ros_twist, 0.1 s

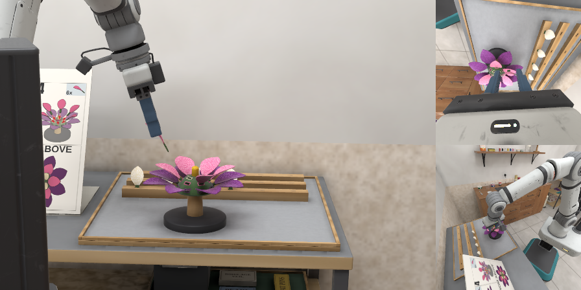R 510 -345 183, -5 -28 -96, 98 -22 1, 35. Camera -757 -1 464, 91 -34 -23, -34 -94 1

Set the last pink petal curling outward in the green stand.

twist: {linear: {x: -0.203, y: 0.013, z: -0.024}, angular: {x: -0.44, y: 0.01, z: 1.51}}
gripper: {position: 0.031}
